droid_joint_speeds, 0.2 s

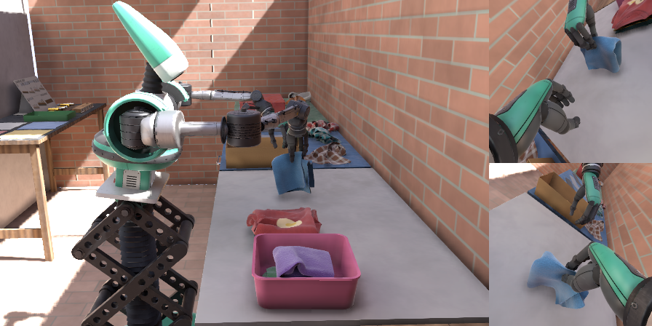R joints 98 9 -89 71 107 -56 -28, 519 150 150, 1 3 -100, 8 100 3, 3, tips 18 34 125, 22 51 126, 8 52 126, -13 47 122, -27 49 109. L joints 79 91 -74 104 117 -49 -39, 490 367 147, 10 -10 -99, -73 66 -14, 32, tips 15 -23 125, 21 -70 125, 4 -70 125, -12 -71 122, -28 -73 109. Torso joints 224. Base. Camera 348 -1544 600, 0 96 -27, 100 0 -2

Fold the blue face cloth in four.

[0.14, 0.23, 0.09, 0.37, -0.03, -0.06, 0.26, 1.00, 0.000, 0.000, 0.000, 0.000, 0.000, 0.000, 0.000, 0.000, 0.000, 0.000, 0.000, 0.000, 0.000, 0.000, 0.000, 0.00, -0.01, 0.00, -0.01, 0.00, 0.00, 0.00, 0.67, 0.000, 0.000, 0.000, 0.000, 0.000, 0.000, 0.000, 0.000, 0.000, 0.000, 0.000, 0.000, 0.000, 0.000, 0.000, -0.001, 0.000, 0.000, 0.00]
